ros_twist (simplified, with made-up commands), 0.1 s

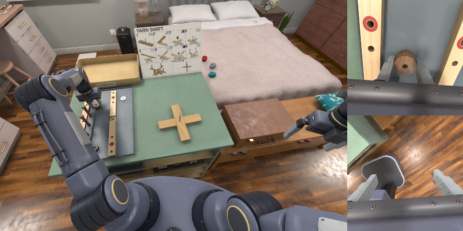R 287 -418 253, 0 0 -100, -30 -95 0, 110. L 546 506 25, 0 0 -100, 31 -95 0, 39. Base. Camera 44 6 693, 57 5 -82, 8 -100 0

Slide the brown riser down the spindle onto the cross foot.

right_twist: {linear: {x: 0.000, y: 0.000, z: 0.000}, angular: {x: 0.00, y: 0.00, z: 0.00}}
right_gripper: {position: 0.110}
left_twist: {linear: {x: -0.002, y: 0.005, z: 0.069}, angular: {x: 0.00, y: 0.00, z: 0.00}}
left_gripper: {position: 0.029}
cmd_vel: {linear: {x: 0.000, y: 0.000}, angular: {z: 0.00}}
